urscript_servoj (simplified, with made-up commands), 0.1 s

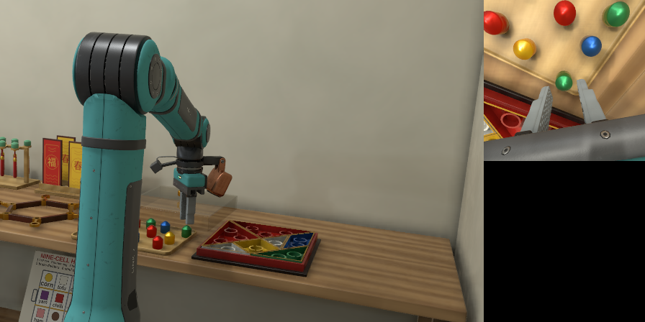R joints -25 -1 112 0 69 57, 577 240 56, 0 0 -100, 53 85 0, 34. Camera -536 -620 468, 83 53 -18, 54 -84 7
servoj([-0.4371, -0.0128, 1.9477, -0.0030, 1.2016, 0.9964])
rq_move(175)

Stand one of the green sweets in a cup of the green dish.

servoj([-0.4356, -0.0111, 1.9531, -0.0019, 1.1945, 0.9946])
